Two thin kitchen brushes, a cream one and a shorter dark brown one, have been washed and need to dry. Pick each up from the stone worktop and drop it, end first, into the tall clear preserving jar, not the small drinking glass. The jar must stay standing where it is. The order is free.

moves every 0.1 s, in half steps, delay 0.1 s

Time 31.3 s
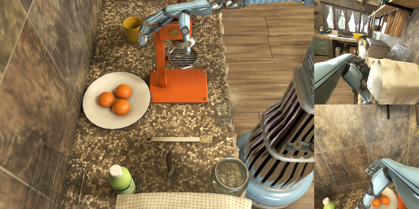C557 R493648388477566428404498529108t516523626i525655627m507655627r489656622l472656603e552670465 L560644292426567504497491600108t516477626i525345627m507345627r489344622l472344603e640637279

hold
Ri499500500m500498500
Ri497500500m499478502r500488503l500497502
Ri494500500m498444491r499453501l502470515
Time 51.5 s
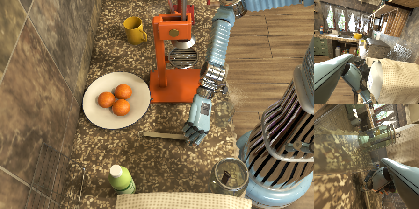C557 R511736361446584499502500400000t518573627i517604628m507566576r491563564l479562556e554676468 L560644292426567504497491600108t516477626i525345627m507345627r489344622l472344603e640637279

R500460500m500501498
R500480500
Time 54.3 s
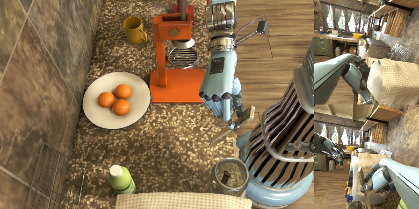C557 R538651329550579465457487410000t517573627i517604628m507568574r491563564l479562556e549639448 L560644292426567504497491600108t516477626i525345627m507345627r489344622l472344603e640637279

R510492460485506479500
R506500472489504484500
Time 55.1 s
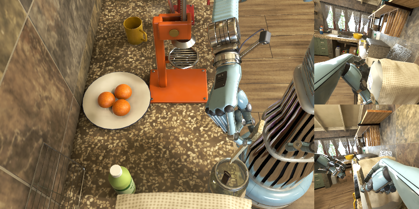C557 R540649320559566455451485414000t518573627i516604628m507568574r491563564l479562556e549643444 L560644292426567504497491600108t516477626i525345627m507345627r489344622l472344603e640637279

R495522486492500491500m500500498r499500499l501500499
R494540485493502490500m500500497r499500498
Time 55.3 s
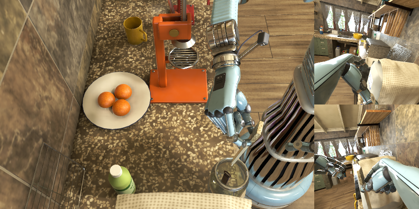C557 R540650319561564454451485414000t518573627i516604628m507568573r491563564l479562556e549645443 L560644292426567504497491600108t516477626i525345627m507345627r489344622l472344603e640637279

R496562489493500492500l501500498
R498580496r500501498
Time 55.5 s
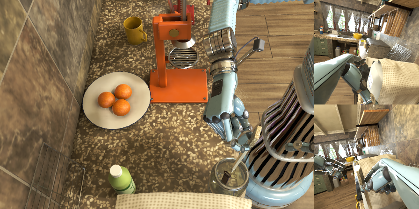C557 R539656316564560451450484415000t518573627i517603628m507569572r490563563l479562555e549653441 L560644292426567504497491600108t516477626i525345627m507345627r489344622l472344603e640637279

R500590500498500499500m500500498e504558505
R502594501t500505498i501494498r500501498l500500499
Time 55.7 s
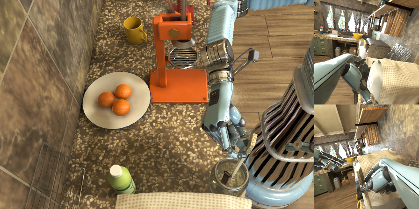C557 R539665316564559451450483415000t517573627i517603628m507569571r490563562l479562554e549660442 L560644292426567504497491600108t516477626i525345627m507345627r489344622l472344603e640637279

R502592501m500500497r499501497l500500498
R502588501m500500497
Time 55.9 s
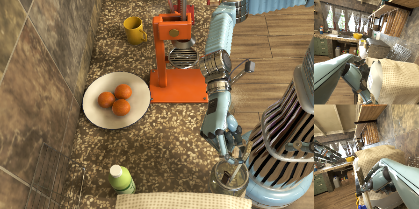C557 R539676316564559451450483415000t517573627i517603627m507569570r491564561l479562553e550667442 L560644292426567504497491600108t516477626i525345627m507345627r489344622l472344603e640637279

R502574501
R503558500t501506498i501493499m500500498r500501499l501500499
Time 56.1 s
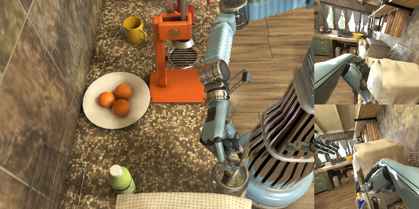C557 R539685316564559451450483415000t517573627i517603627m507569568r490564559l478562552e552674442 L560644292426567504497491600108t516477626i525345627m507345627r489344622l472344603e640637279

R502538501t501507498r500501499
R499522502t501505499i501494499l500500499
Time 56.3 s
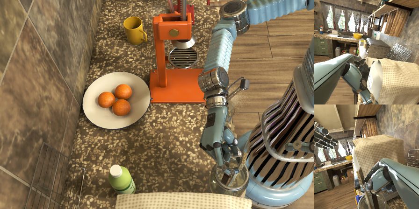C557 R540691316564559451450483415000t517573626i517603627m507569568r490564559l478562552e553677441 L560644292426567504497491600108t516477626i525345627m507345627r489344622l472344603e640637279

R499510502t500502499i500498499m500499500r500499500l500501500
Rt500499500i500501500m500500501l500500501
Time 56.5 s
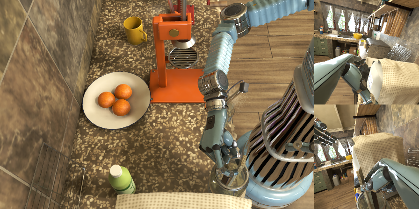C557 R539693316564559451450483415000t518573627i517603627m507569567r490565558l478562551e553678441 L560644292426567504497491600108t516477626i525345627m507345627r489344622l472344603e640637279

Rt500497500i500503500
Rt500496502i500505500
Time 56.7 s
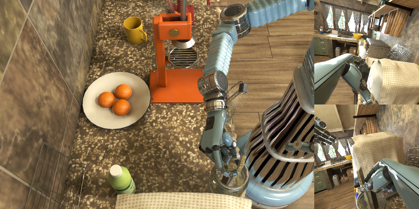C557 R539693316564559451450483415000t517572627i516604627m507569568r490564559l478562552e553678441 L560644292426567504497491600108t516477626i525345627m507345627r489344622l472344603e640637279

Rt499486500i500515500m500499506r500499505l501498504
Rt499489500i500513500m500500507l501500504
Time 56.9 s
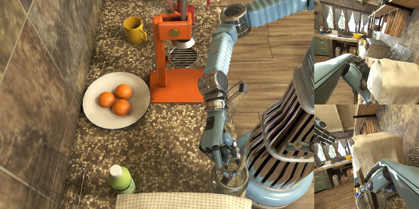C557 R539693316564559451450483415002t517569628i516607627m507569568r490564559l478562553e553678441 L560644292426567504497491600108t516477626i525345627m507345627r489344622l472344603e640637279

Rt499492500i500508500m500501508r500498507l502499507
Rt500499501m500501507r500500507
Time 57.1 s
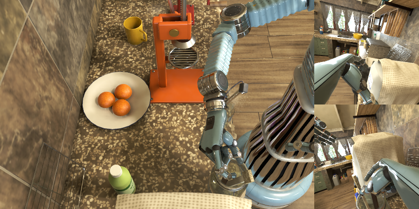C557 R539693316564559451450483415016t517561627i516618627m507569574r491563563l478561556e553678441 L560644292426567504497491600108t516477626i525345627m507345627r489344622l472344603e640637279

Rt500500499m500500506l501500505
Rt500503498m500500502r500502504
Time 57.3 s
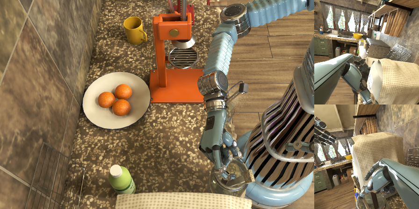C557 R539693316564559451450483415020t517558629i516618627m507571577r491562567l479560560e553678441 L560644292426567504497491600108t516477626i525345627m507345627r489344622l472344603e640637279

Rt499502498r500500503l501500502
Rm500498501r500500502
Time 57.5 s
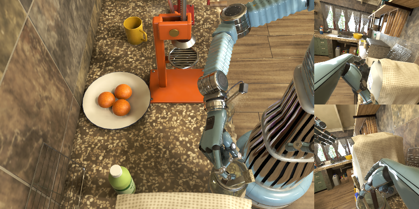C557 R539693316564559451450483415020t517558628i516618627m507571579r491563570l479561562e553678441 L560644292426567504497491600108t516477626i525345627m507345627r489344622l472344603e640637279

Rm500498501
hold
Rm500499501
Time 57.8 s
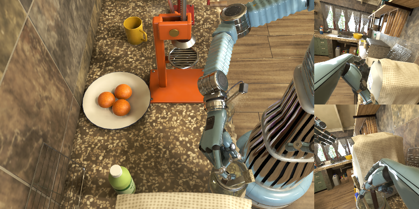C557 R539693316564559451450483415018t517560627i516618627m507571580r491563571l479561563e553678441 L560644292426567504497491600108t516477626i525345627m507345627r489344622l472344603e640637279

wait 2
R494488505
R486476512t499500500
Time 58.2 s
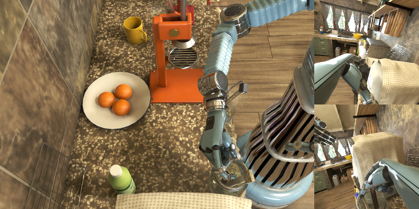C557 R539692316564559451450483415018t517560627i516618627m507571580r491563571l479561563e553678441 L560644292426567504497491600108t516477626i525345627m507345627r489344622l472344603e640637279

R479458522e490468517
R479442529e488458523
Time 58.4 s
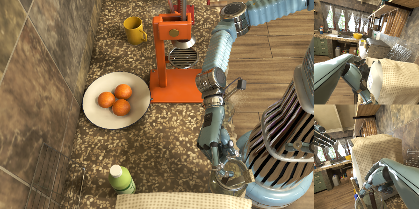C557 R537687318564559451450483415018t517559627i516618627m507571580r491563571l479561563e552675443 L560644292426567504497491600108t516477626i525345627m507345627r489344622l472344603e640637279

R494430538m500499501
R515426544
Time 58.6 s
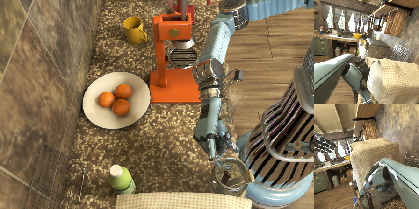C557 R535680322564559451450483415018t517559627i516618627m506571580r491563571l479561563e550670447 L560644292426567504497491600108t516477626i525345627m507345627r489344622l472344603e640637279

R534426545
R545430543
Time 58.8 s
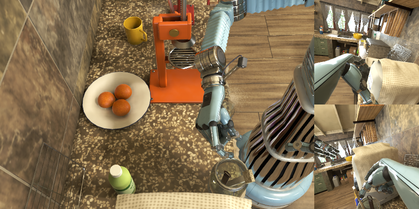C557 R539672327564559450450483415018t517559627i516618627m506570580r491563571l479561563e549663453 L560644292426567504497491600108t516477626i525345627m507345627r489344622l472344603e640637279

R539448534m501499501
R526466522
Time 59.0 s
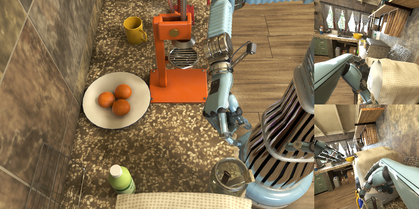C557 R543666331564559450450483415018t517559627i516618627m506570580r491563571l479561563e549658458 L560644292426567504497491600108t516477626i525345627m507345627r489344622l472344603e640637279

R513484510
Rm500499501
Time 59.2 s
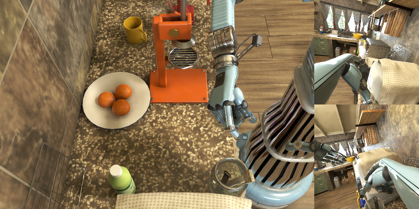C557 R545664332564559451450483415018t517559627i516618627m507570581r491563571l479561563e549656460 L560644292426567504497491600108t516477626i525345627m507345627r489344622l472344603e640637279

hold
hold
